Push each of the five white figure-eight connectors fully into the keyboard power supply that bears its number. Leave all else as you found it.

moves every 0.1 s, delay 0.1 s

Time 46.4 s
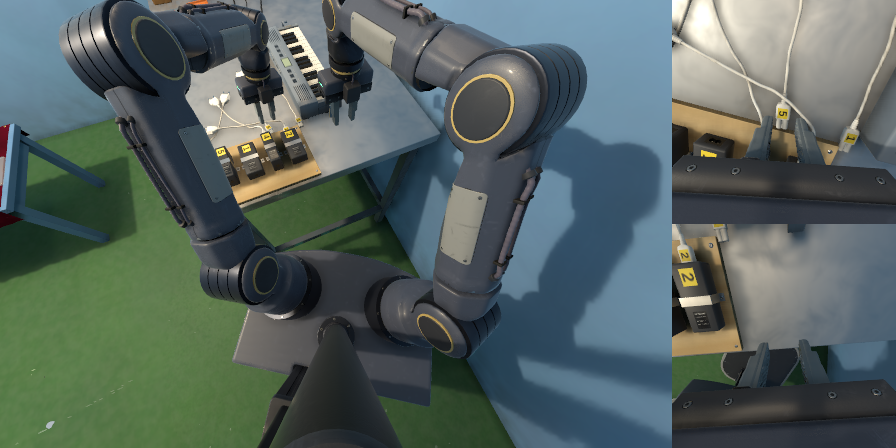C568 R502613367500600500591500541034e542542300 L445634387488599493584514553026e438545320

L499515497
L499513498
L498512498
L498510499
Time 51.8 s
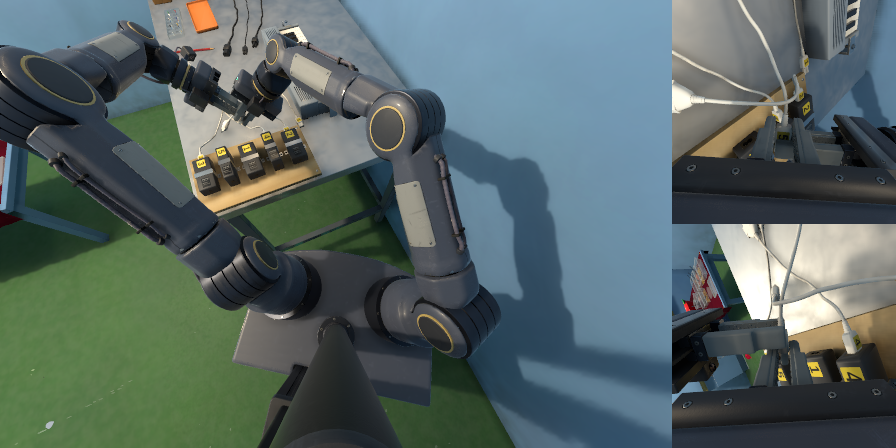C568 R431620374430571501571570499011e524566316 L433620380571571499571429501019e408551308

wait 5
R501498499
hold
hold
L500500498500500500513
hold
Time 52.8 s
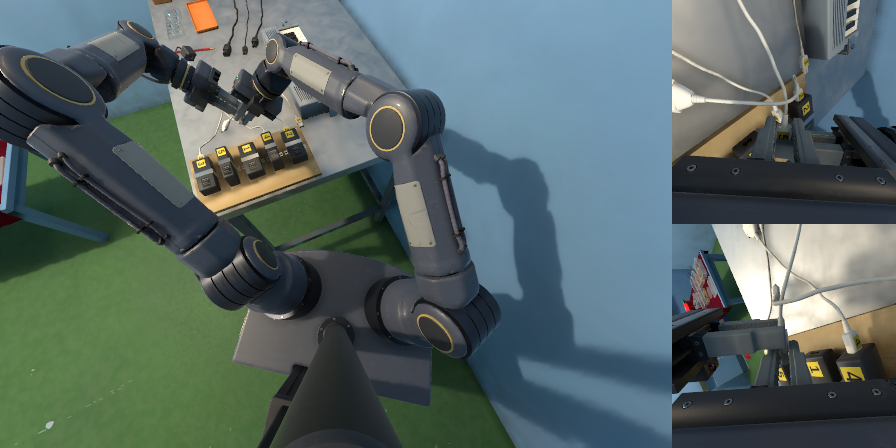C568 R431620374430571501571570499011e524566316 L433619380571571499571429501019e408551308

hold
L501499499
L500497499
R501499498 L498495499
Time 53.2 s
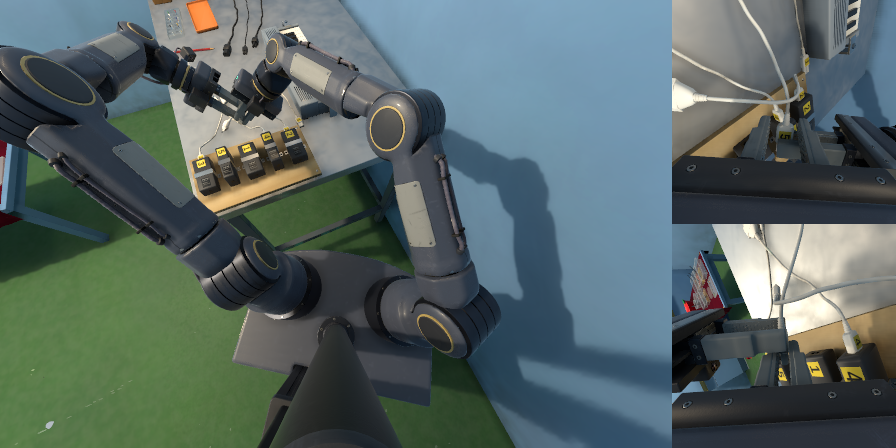C568 R431620374429571501571571499011e524566316 L433620380571571499571429501032e408551308

R501498498501500504500 L495492499500500499500
R500495499501500510500 L492490499500500497500
R500492499500500516500 L491487500500500490500
R499489499500500522500 L490483500500500479500
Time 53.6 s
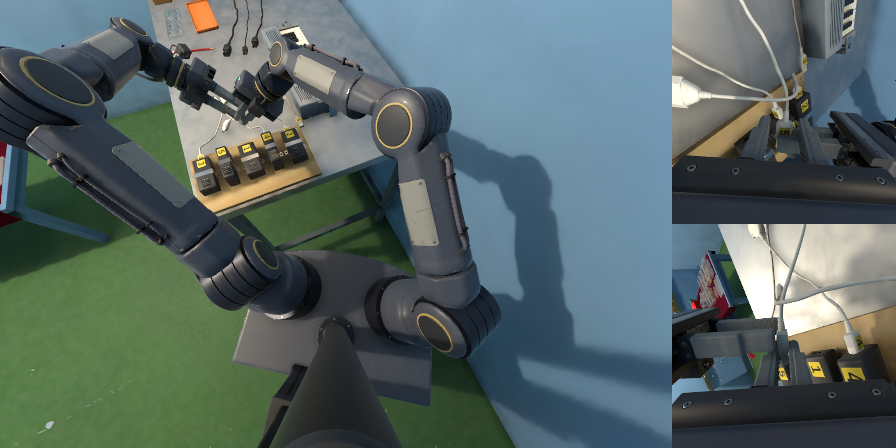C568 R430619374423564502564577499011e530566318 L430616380573568499568427501032e406553309

R499487498501500525500 L487483499500501472494
R499486498501500525500 L485486499500501470500
R500485498501500526500 L487491499500500469500
R501486499500499526500 L492495499500500468500
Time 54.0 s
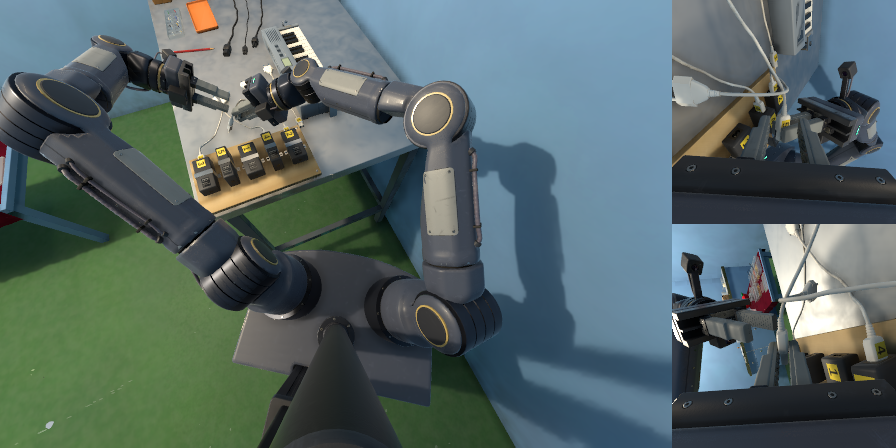C568 R430614374406534502534594499011e546575326 L424610380593536498536407500026e396566313

R502487499500499524500 L499496499500500473500
R502489499501500521500 L504496499500500480500
R502492499501500514500 L506496499500500489500
R501496498500500507500 L504498499500500495500
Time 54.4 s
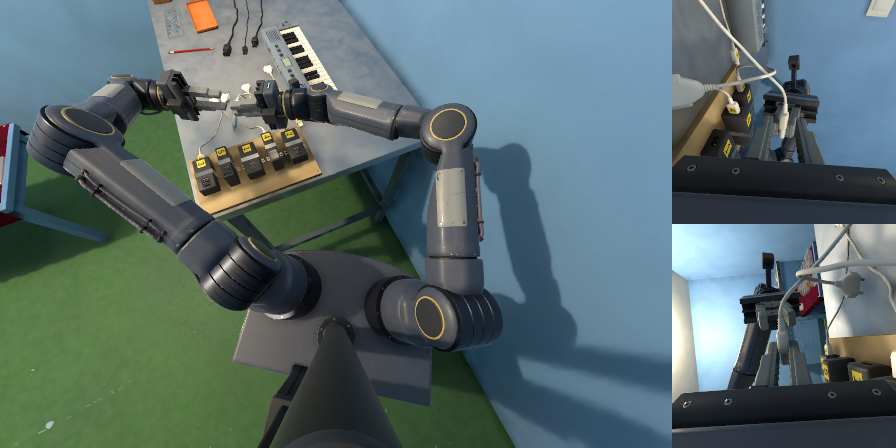C568 R430609374400503502503600500011e554593332 L424609380600502498502400500026e391576314

R500498498
hold
hold
hold
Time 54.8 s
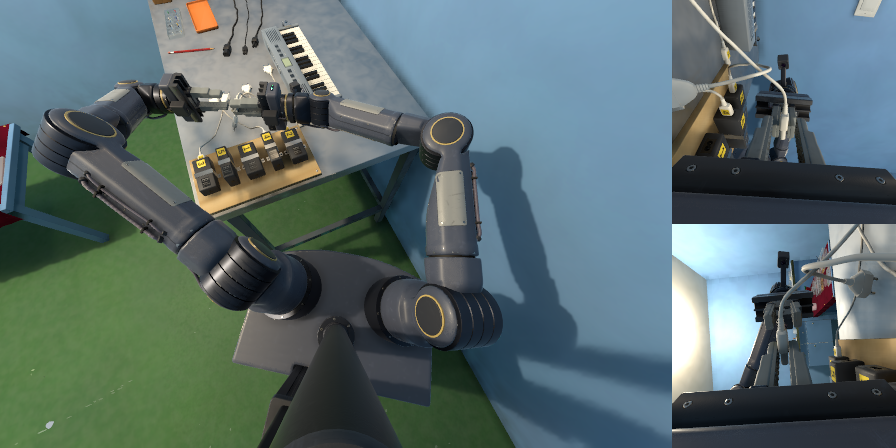C568 R430609374400500502500600500011e554594332 L424609380600500498500400500026e391577314

hold
hold
hold
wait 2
L511498497e499498498
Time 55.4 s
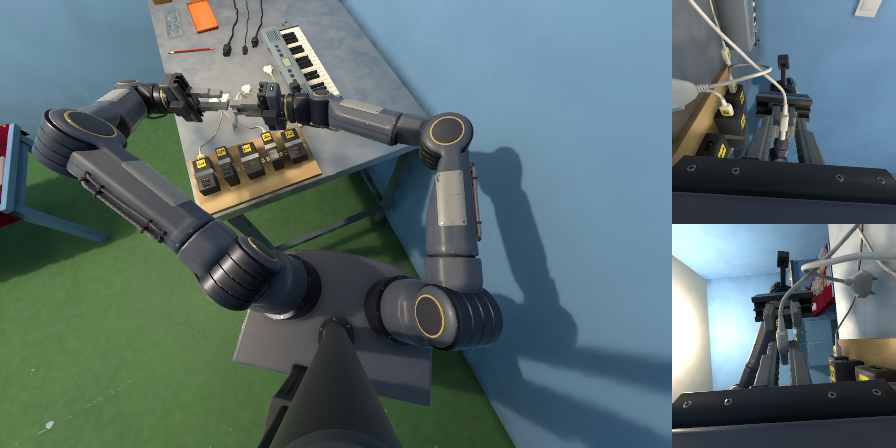C568 R430609374400500502500600500011e554594332 L424609380600500498500400500026e391577314

L522498497
L525498497
L522498498
L513499498
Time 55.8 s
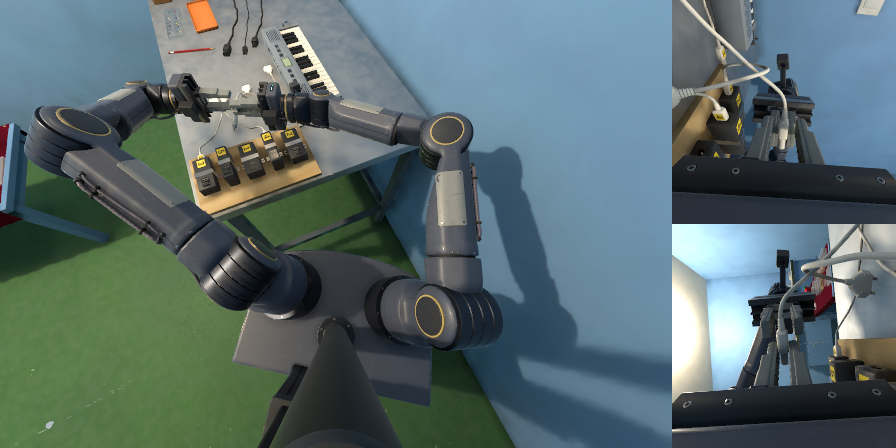C568 R430609374400500502500600500011e554594332 L432609380600500498500400500026e392573313

hold
L501499499
L501499499500500500474
hold
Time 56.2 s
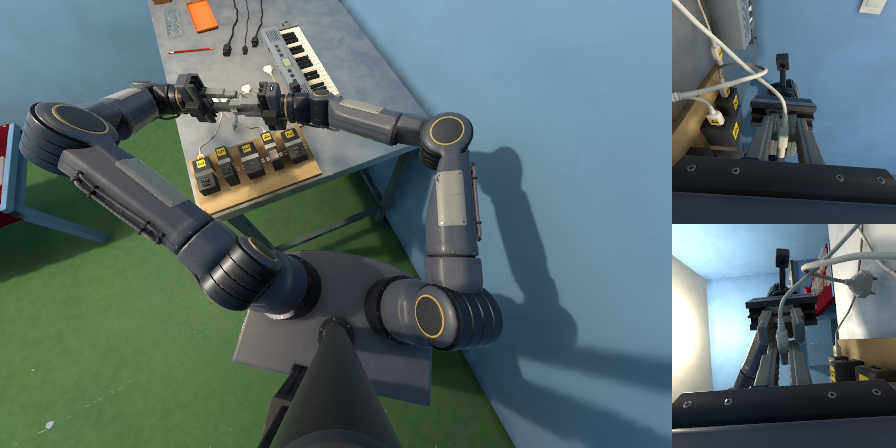C568 R430609374400500502500600500011e554594332 L434609380600500499500400500026e393572313

hold
hold
hold
hold
hold
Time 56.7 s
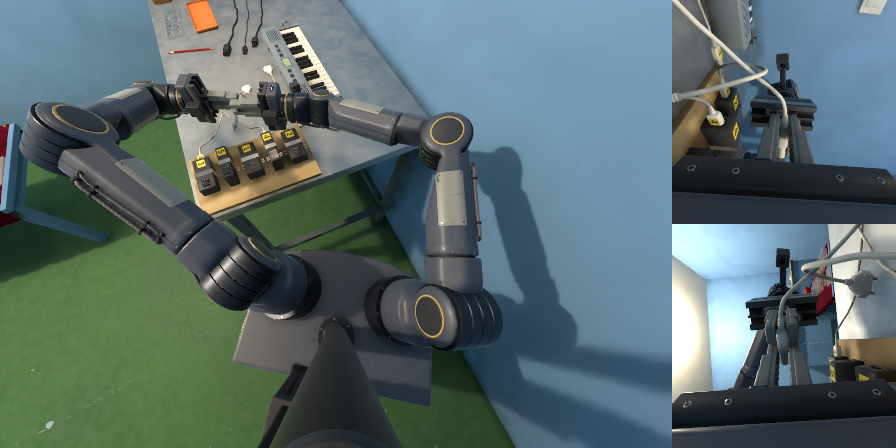C568 R430609374400500502500600500011e554594332 L434609380600500498500400500011e393572313

hold
R501499499501500500513
hold
hold
R501499499500500500500
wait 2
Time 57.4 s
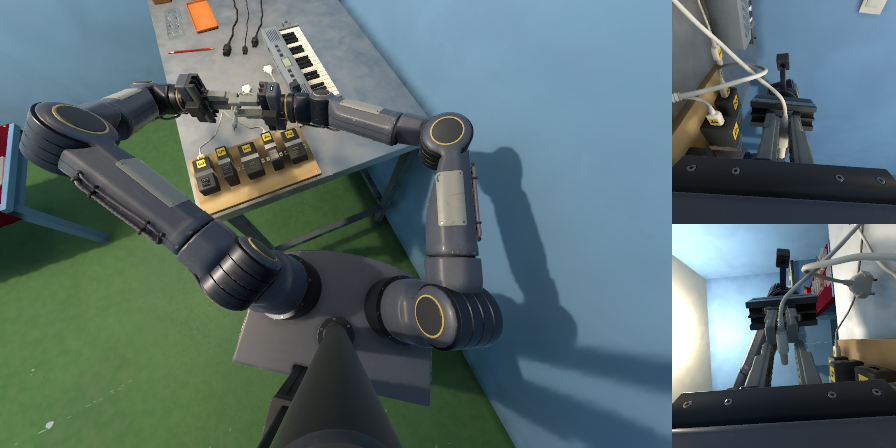C568 R430609374400500502500600500024e554594332 L434609380600500498500400500011e393572313

R504499498
R509499498
R517499498 L500500499500500502500
R524499499 L498503498499499507500
R530499497501499497500 L496507498497497514500
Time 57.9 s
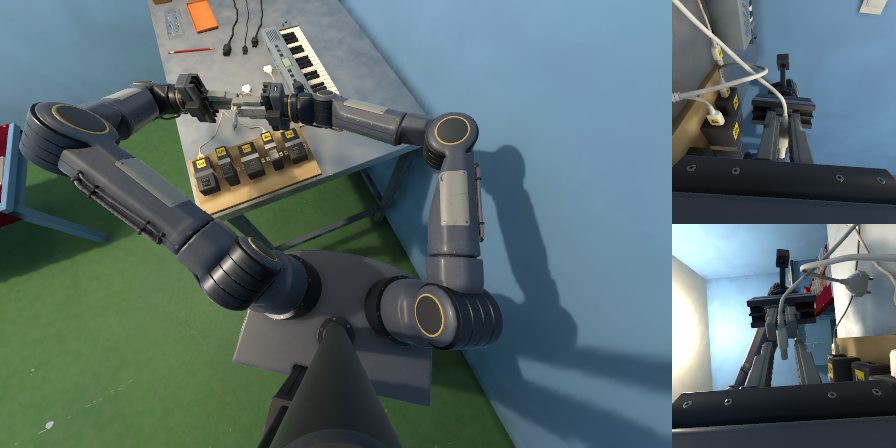C568 R435609374400500502500600500024e560593332 L434609380600502499502400501011e393571312

R535500495502498492500 L494511498496495522500
R538502492503496485510 L491514497495494528500
R540504490505494477500 L488516497495493530500
R539504488506493471500 L485517496494493530500
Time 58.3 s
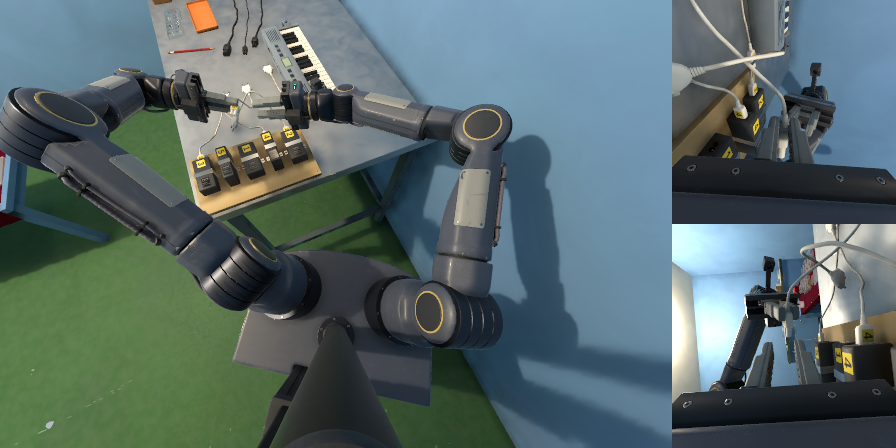C568 R449610372401515498515599503024e568577326 L430615379594534504534406509011e398560308

R540504487506493468500 L482519495494494530500
R542503485506493467500 L481519495494494530500
R543503485506493467500 L481520494495494530500
R542502486506493468500 L480519493495494530500
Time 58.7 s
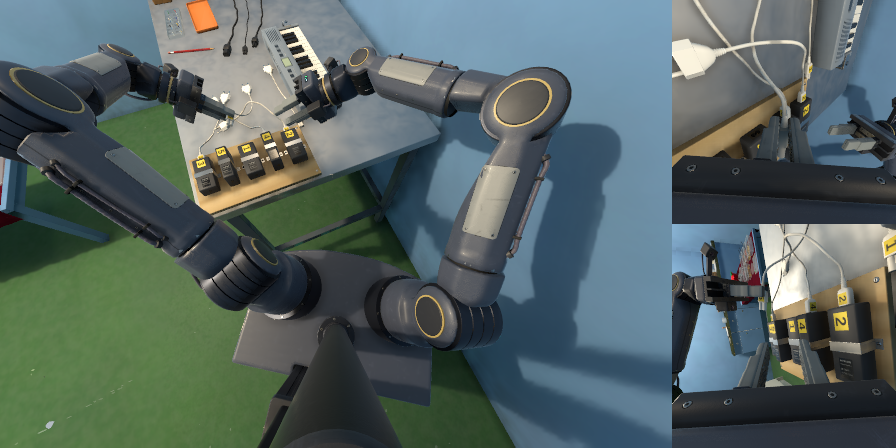C568 R466612367418557493555582515034e564555313 L423623378571570508568430521011e406550304

R543502486507493468500 L480519493495493530500
R544501486507493468500 L481518492494493530500
R544500486506493467500 L483517491494493530500
R542499488506493467500 L486514490495494529500
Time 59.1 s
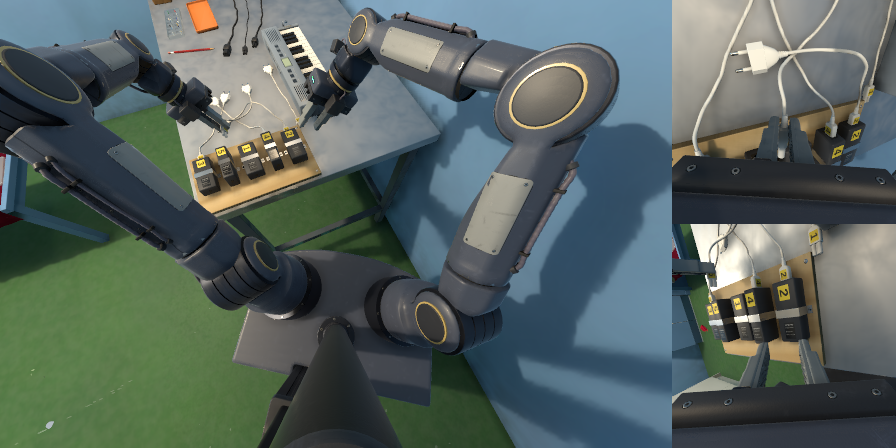C568 R484613362452587494583548528034e557544302 L414631375534594505588466533011e414543302

R537499489506492468500 L490510488496495526500
R531499491505493472500 L494506488496496520500
R523498494504495478500 L499503489498498511500
R514498496503497486500 L502501491499499504500
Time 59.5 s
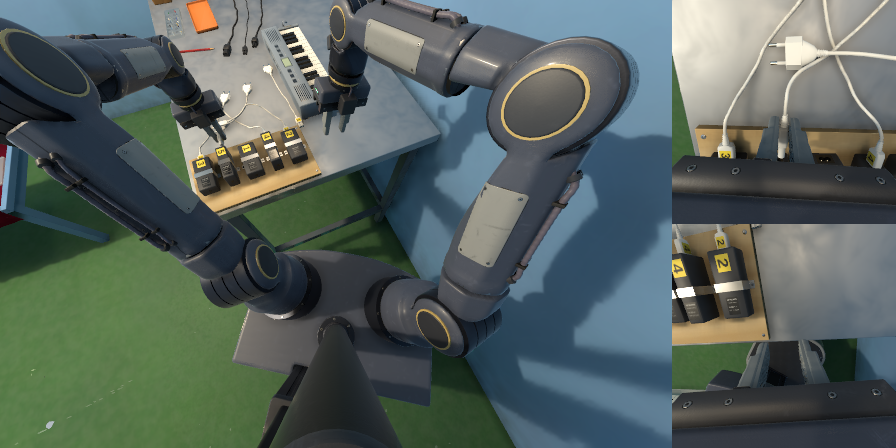C568 R499613358491600498592509539034e550540297 L410636371502600501592498540011e420539301

L502500492
L502499495
hold
hold
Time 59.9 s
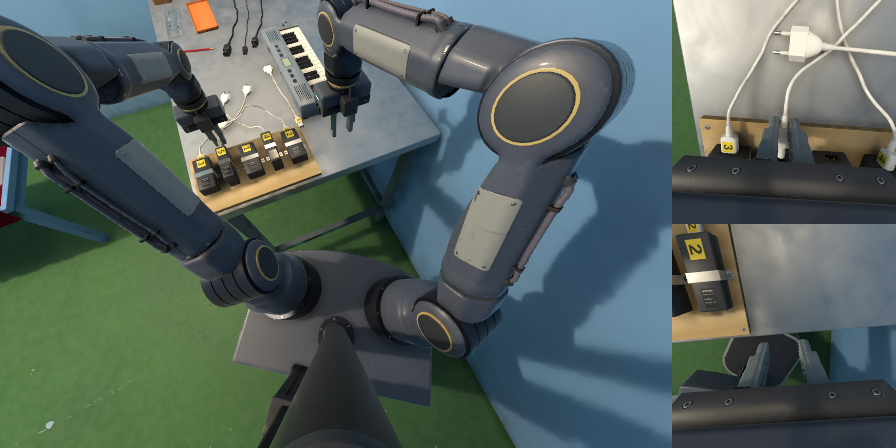C568 R501612357500600500591500541034e548539296 L411636368500600500591500541011e420539300

L501499499
hold
R501500499
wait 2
L501499499500500501500
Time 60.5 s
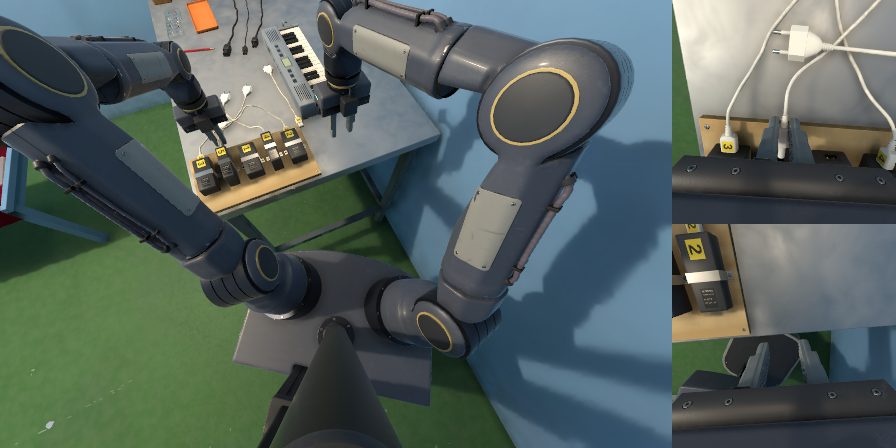C568 R501613358500600500591500541034e548539297 L411636368500600500591499541011e420539300

hold
hold
L501499497
L502499495
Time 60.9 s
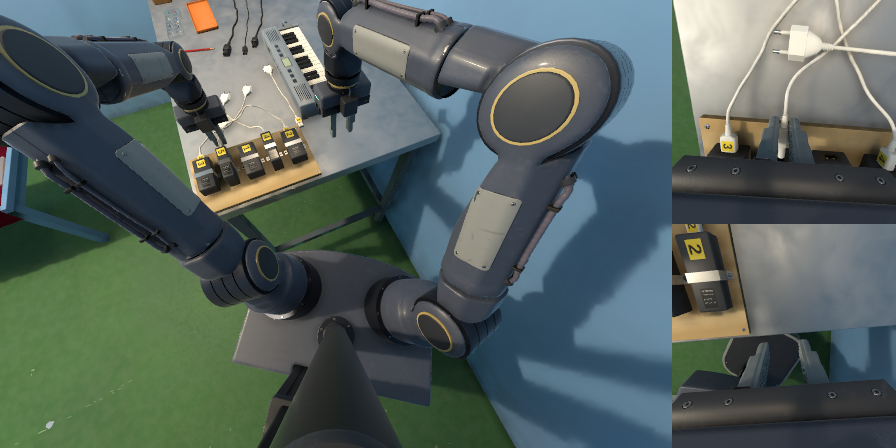C568 R501613357500600500591500541034e548539296 L411636368500600500591500541011e420539300

L503498492
L504499491
L503499494
L502499496
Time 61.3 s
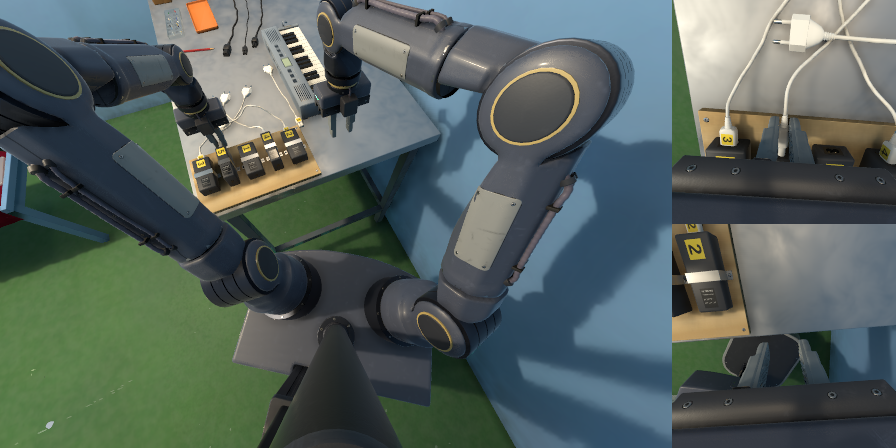C568 R501613357500600500591500541034e548539296 L412636366499600501591500541011e421537298

hold
hold
hold
L502499495
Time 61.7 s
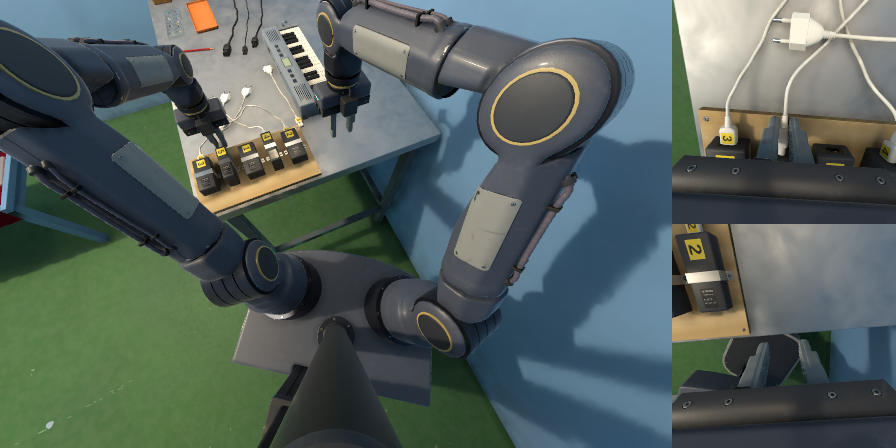C568 R501613357500600500591500541034e548539296 L412636365499600501591500541011e421537298

L504499492
L504499490
L504499490
L505500489
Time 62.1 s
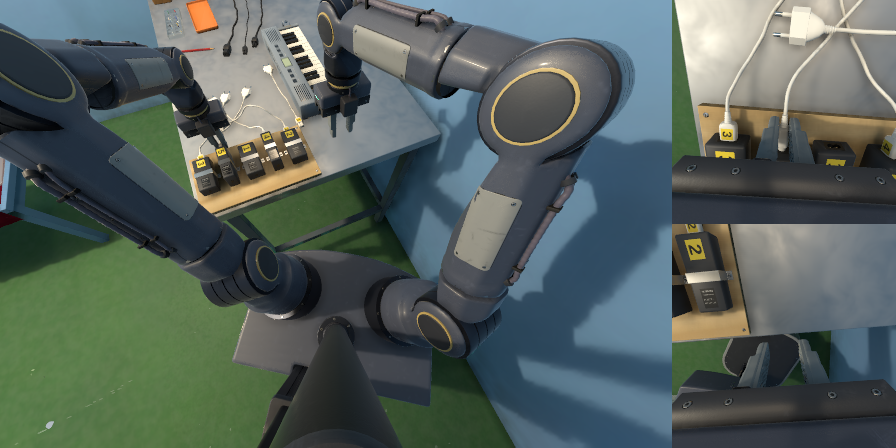C568 R501613357500600500591500541034e549539296 L413636364499600502591500541011e421536295

L506500487
hold
hold
R501499498
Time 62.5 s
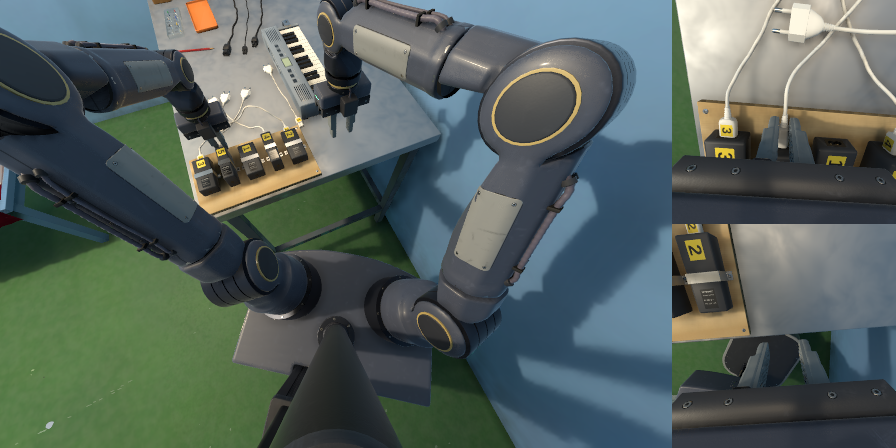C568 R501613357500600500591500541034e549539296 L414636363499600503591500541011e422536294

hold
hold
L503500494
L501500498
L500500500
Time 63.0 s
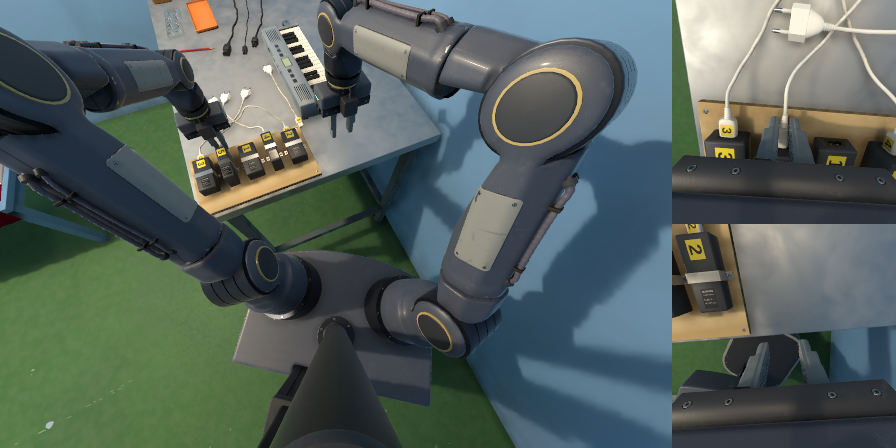C568 R501613357500600500591500541034e549539296 L413636363499600502591500541011e421536295

hold
hold
hold
hold
L499499501
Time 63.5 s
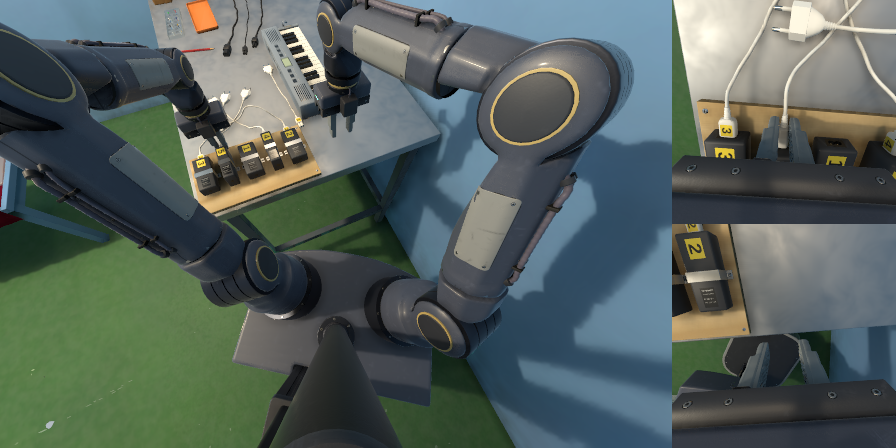C568 R501613358500600500591500541034e548539297 L413636363500600500591500541011e421537296

L499499502
hold
hold
L500499499500500500500
hold
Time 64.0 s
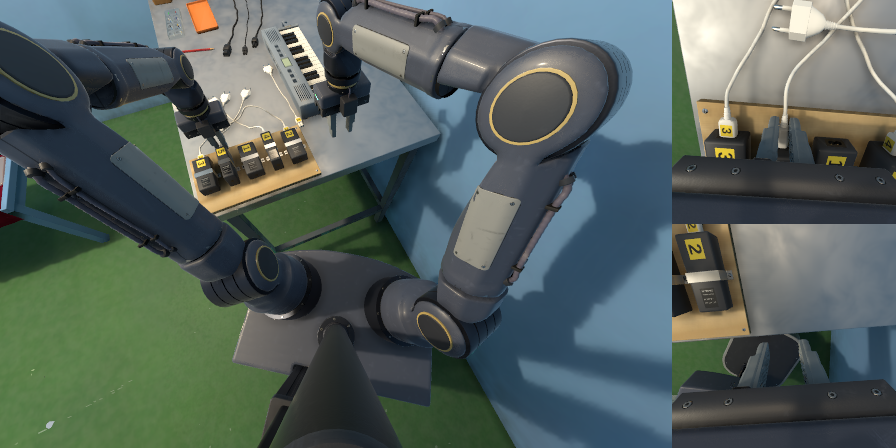C568 R501613358500600500591500541034e548539297 L413636363500600499591500541011e421537297

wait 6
L501499499500500500513
hold
hold
hold
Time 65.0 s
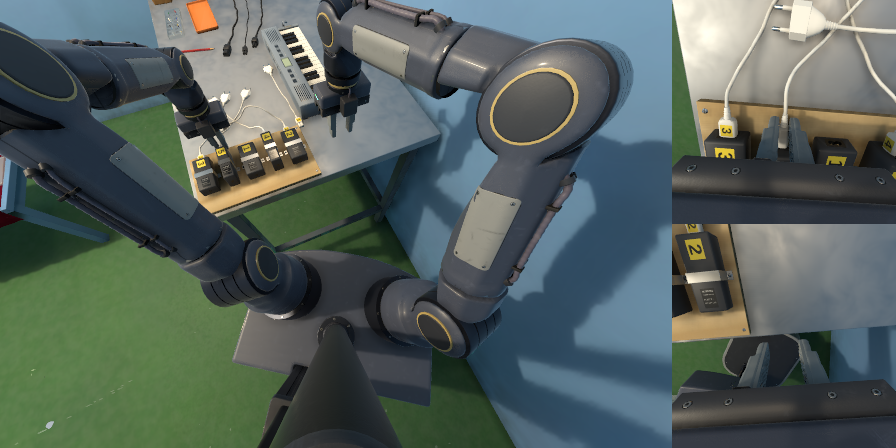C568 R501613358500600500591500541034e548539297 L413636363500600499591500541011e421537297

hold
hold
L501497500
R506499498 L502489504501500501500
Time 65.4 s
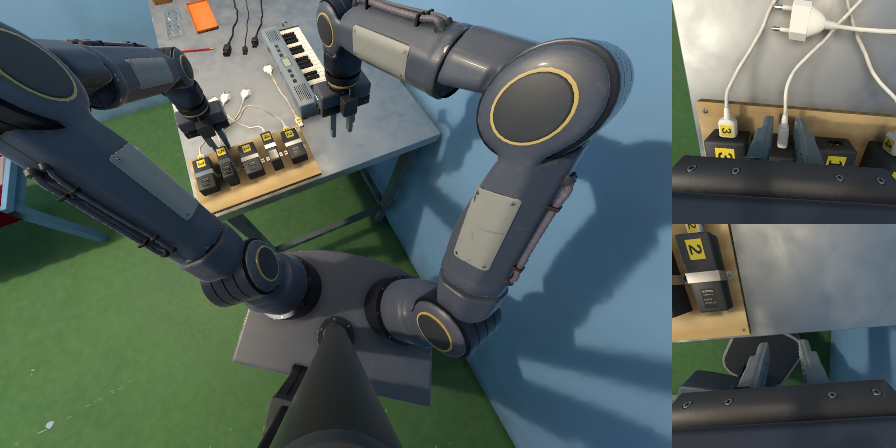C568 R501613358500600500591500541034e548539297 L413636363500600499591500541024e421537297

R511499497 L506482510501500501509
R513499496 L521482516501501500500
R511500497 L537486521501502500500
R507500498 L547491524501503500500
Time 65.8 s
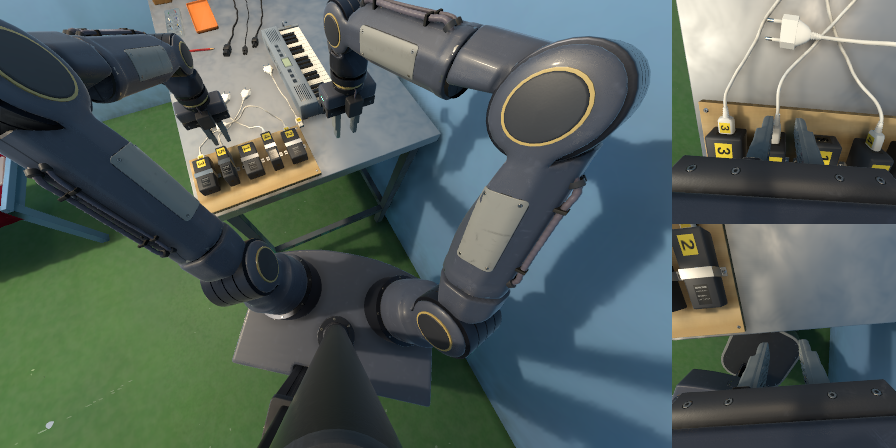C568 R504613357500600500591500541034e551538295 L419630369500600500592500540024e423537299

L549495524501505500500
R501499499 L551497524501506500500
L551496525501506500500
L550496525501506501500
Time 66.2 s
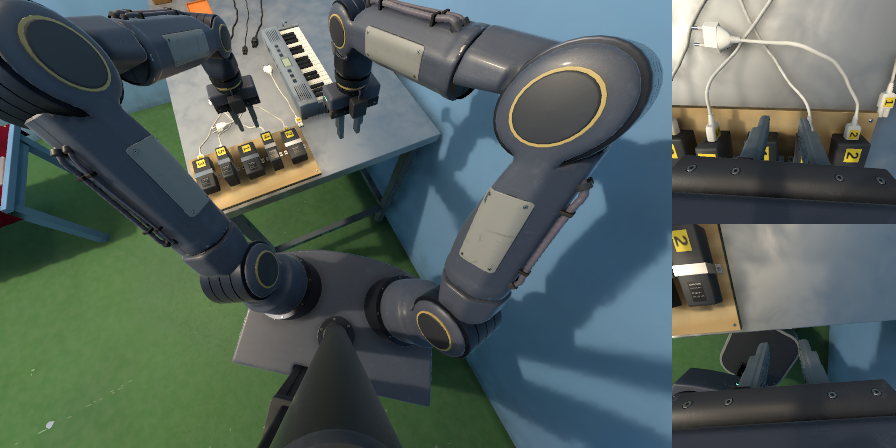C568 R506613357500600500591500541034e551538295 L442628381500600501595500532033e428540308

L549496524501506501500
L549496523502506500500
L544497521502505500500
L534498516501504500500
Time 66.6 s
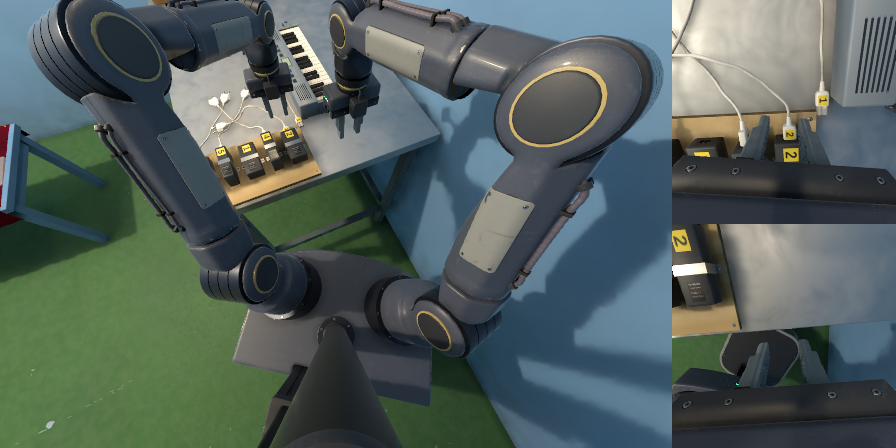C568 R506613357500600500591500541034e551538295 L460627390499600503597500525033e437544319

L522498511
L511498505
hold
L501499499
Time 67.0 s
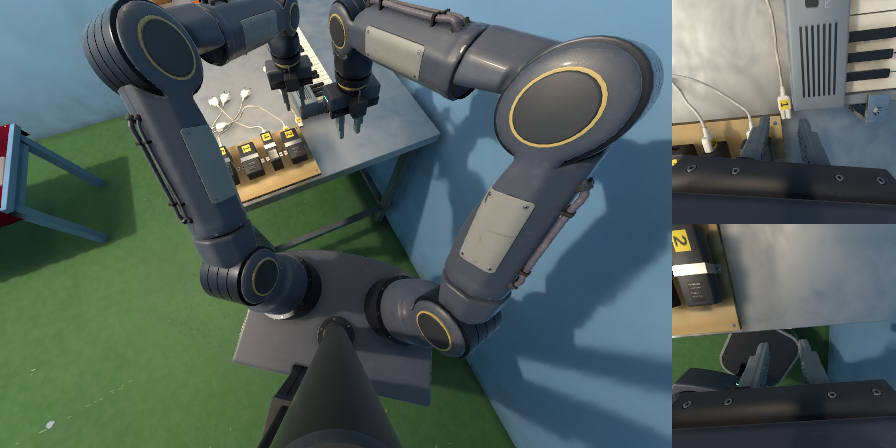C568 R506613356500600500591500541034e551538294 L467626394499600503597500523033e440546322

hold
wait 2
L500499498
L500499497
hold
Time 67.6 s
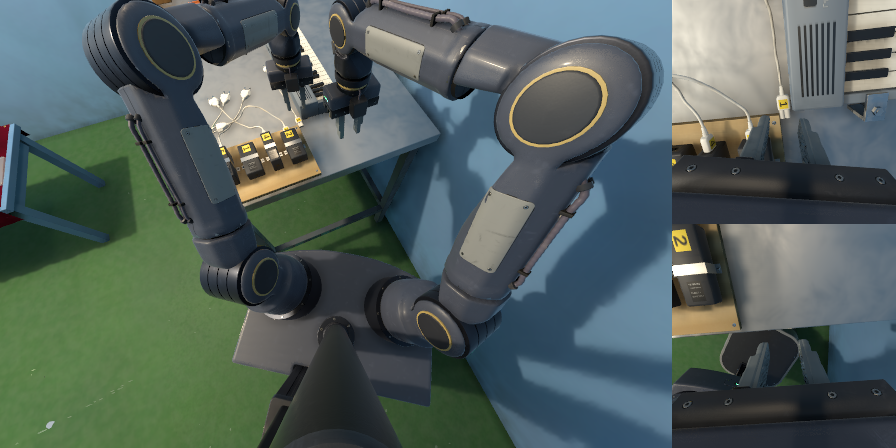C568 R506613356500600500591500541034e551538295 L467626394499600503597500523033e440546322

hold
L501501499
L501508499
L500517499
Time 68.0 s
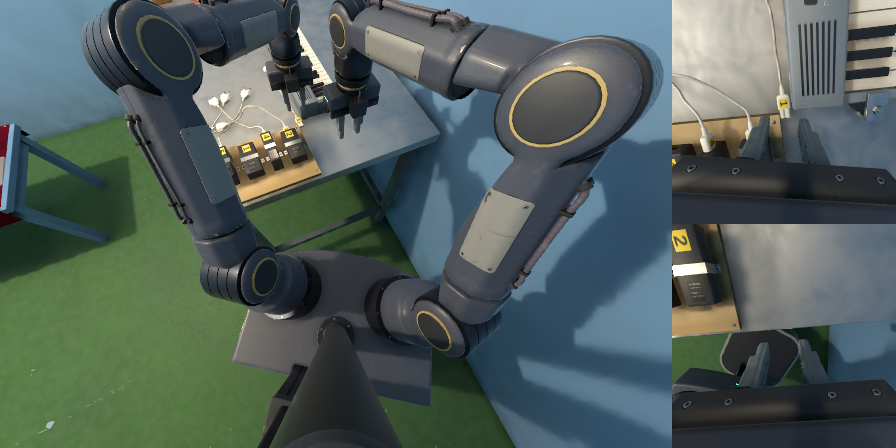C568 R506613356500600500591500541034e551538295 L468628394499600503597500523033e440546322

L500523500
L500525500
L500524500
L500520500500499500500
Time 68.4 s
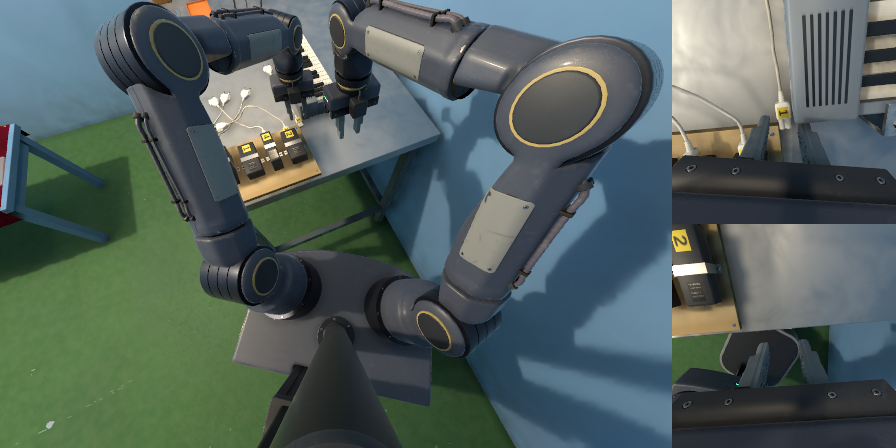C568 R506613356500600500591500541034e551538295 L467638394499600503597500523033e441549325

L501513500501494500500
L501508499501489500500
L501503499500490500500
hold
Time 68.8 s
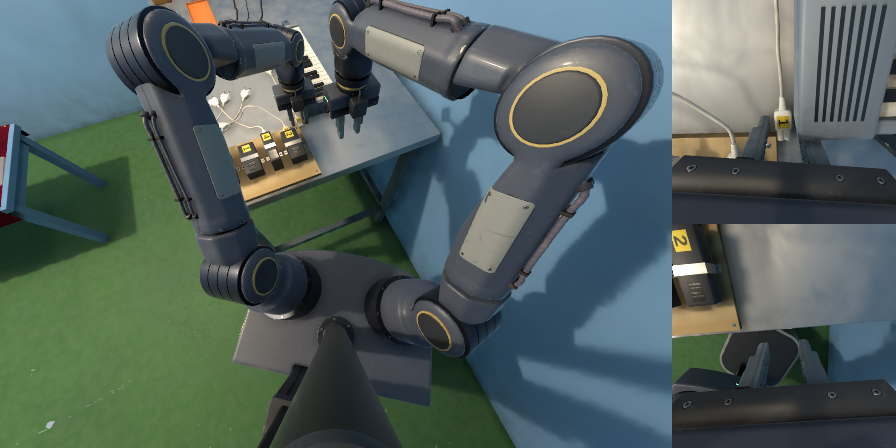C568 R506613356500600500591500541034e551538295 L467642394499600503594500534033e442550326

hold
L500498499501500500467
hold
hold
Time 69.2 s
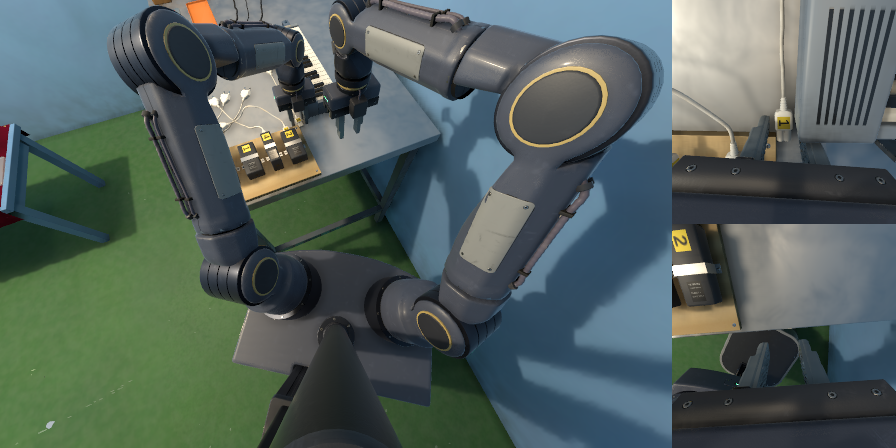C568 R506613356500600500591500541034e551538295 L467642394499600504594500535033e442550326

hold
hold
hold
hold
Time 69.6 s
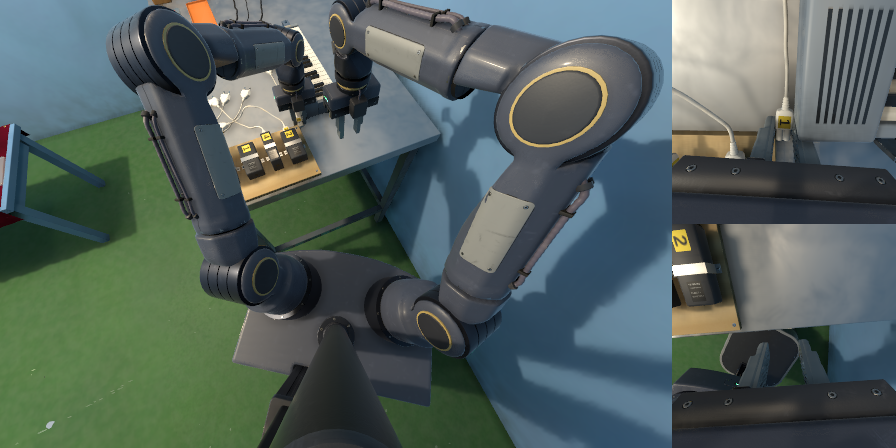C568 R506613356500600500591500541034e551538295 L468642394499600504594500535019e442550326

hold
L500495499
L500491498
L499489498
L498490497
L495494496500499500500
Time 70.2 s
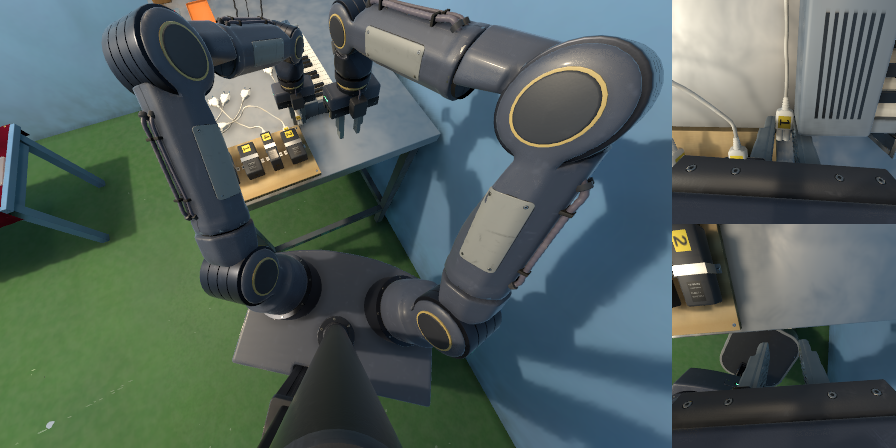C568 R505613356500600500591500541034e551538295 L467639394499600504594500535019e442548325

L490498496500497500500
L488501500500496500500
L489503505500495500500
L493507505500495500500
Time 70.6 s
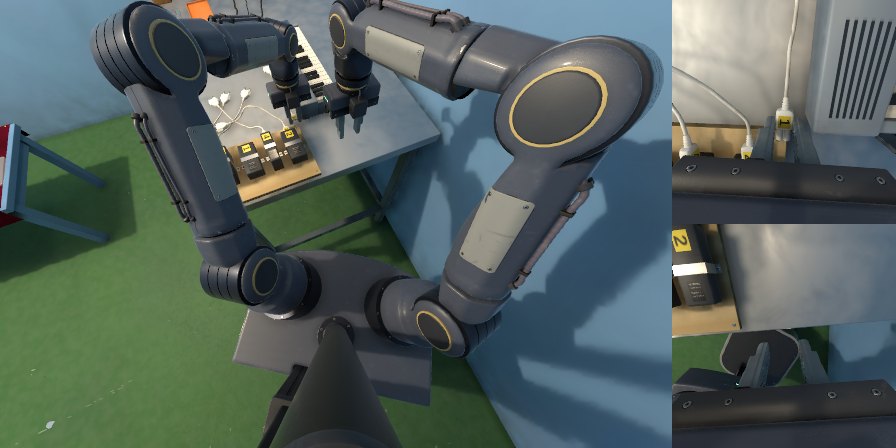C568 R506613357500600500591500541034e551538295 L463639394499600503592500538019e440548324

L497511503500497500510
L499508501500499500506
hold
hold
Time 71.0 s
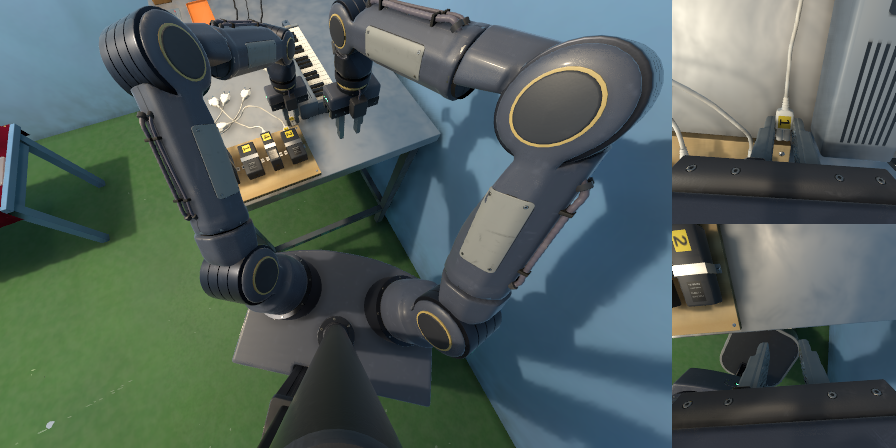C568 R506613356500600500591500541034e551538295 L462642395499600503591500542021e440550326

hold
L499499503499500499500
L497499508497500499475
hold
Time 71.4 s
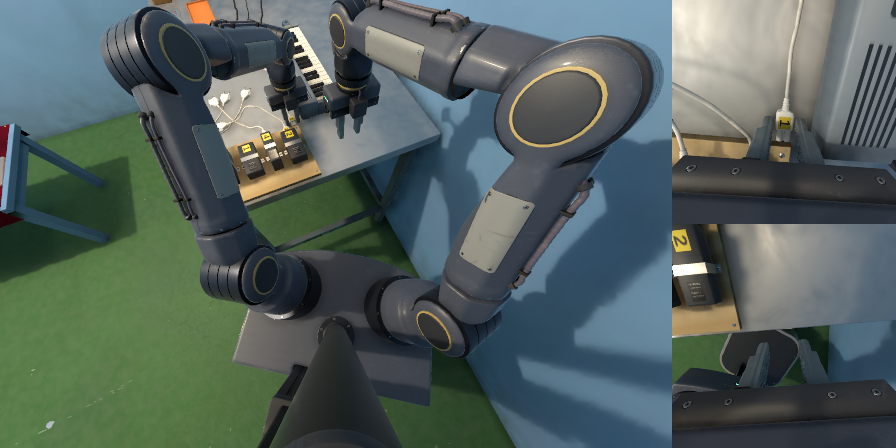C568 R506613356500600500591500541034e551538295 L461642397499600501591500542019e440551328

L499499502
L500500499500500500500
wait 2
L500500499500500500510
L500500499500500500507
hold
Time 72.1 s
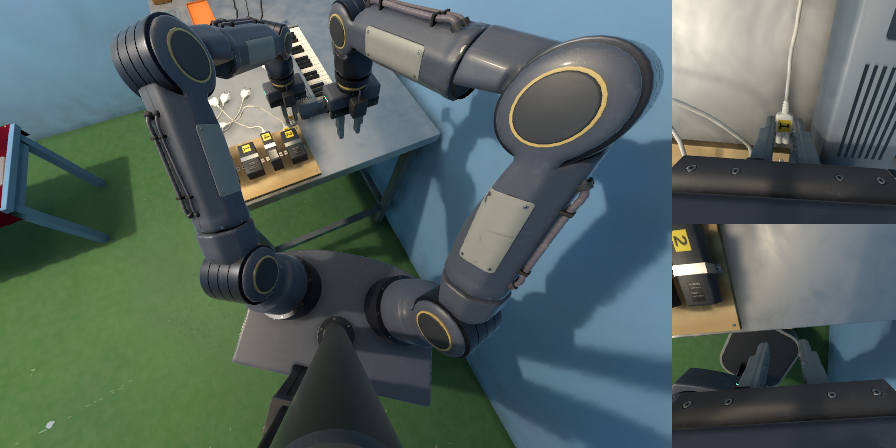C568 R506613357500600500591500541034e551538295 L461642398500600500591500542019e440552328

hold
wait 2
L501498499
hold
L500498501
